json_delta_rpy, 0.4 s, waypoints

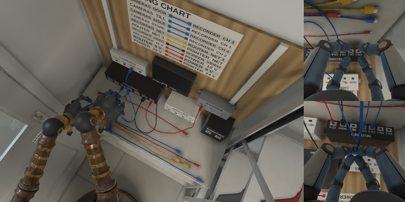R 699 165 250, 70 0 -71, 44 78 44, 12, tips 0 -19 178, 18 5 179, 1 12 176, -11 -1 176. L 625 316 137, 70 0 -72, -50 71 -49, 34, tips 0 27 179, 27 0 178, 0 -26 179, -26 0 179. Base. Camera 409 -166 1264, 33 17 -93, 48 -88 0

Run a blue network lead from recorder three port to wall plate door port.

{"right": {"position": {"x": 4.4, "y": 89.7, "z": 4.4}, "rotation": {"roll": 0.2, "pitch": 0.0, "yaw": 0.2}, "grip": 0.00, "thumb": {"thumb_x": 0.0, "thumb_y": 6.5, "thumb_z": -3.5}, "index": {"index_x": -10.8, "index_y": -6.1, "index_z": -5.9}, "middle": {"middle_x": -1.0, "middle_y": -4.7, "middle_z": -2.4}, "ring": {"ring_x": 4.8, "ring_y": 1.0, "ring_z": -2.7}}, "left": {"position": {"x": 0.6, "y": 5.6, "z": 2.6}, "rotation": {"roll": -0.1, "pitch": 0.1, "yaw": 0.3}, "thumb": {"thumb_x": 0.0, "thumb_y": -0.4, "thumb_z": -0.4}, "index": {"index_x": -0.2, "index_y": -0.3, "index_z": 0.0}, "middle": {"middle_x": 0.0, "middle_y": 0.3, "middle_z": -0.4}, "ring": {"ring_x": 0.1, "ring_y": 0.0, "ring_z": 0.0}}, "base": {"forward": 0.1, "left": 0.0, "turn_left": 0.0}}
